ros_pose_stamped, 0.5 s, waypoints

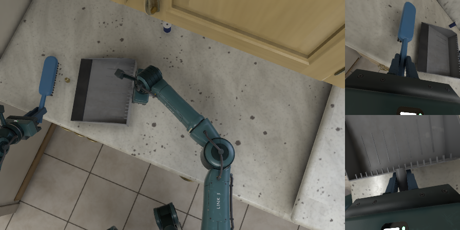R 639 -229 56, 15 27 -95, 88 -48 0, 22. L 702 105 77, 49 -53 -69, -47 -83 30, 18. Camera 323 -230 1149, 17 -8 -98, -39 -92 1
right_pose: {position: {x: 0.6394, y: -0.2292, z: 0.0557}, orientation: {x: -0.850, y: -0.504, z: -0.132, w: 0.079}}
right_gripper: {position: 0.0217}
left_pose: {position: {x: 0.7022, y: 0.1049, z: 0.0774}, orientation: {x: 0.903, y: -0.178, z: 0.316, w: 0.230}}
left_gripper: {position: 0.0178}

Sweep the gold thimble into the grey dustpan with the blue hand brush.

right_pose: {position: {x: 0.6395, y: -0.2292, z: 0.0448}, orientation: {x: -0.849, y: -0.507, z: -0.129, w: 0.080}}
right_gripper: {position: 0.0001}
left_pose: {position: {x: 0.7012, y: 0.1028, z: 0.0652}, orientation: {x: 0.901, y: -0.178, z: 0.320, w: 0.231}}
left_gripper: {position: 0.0000}
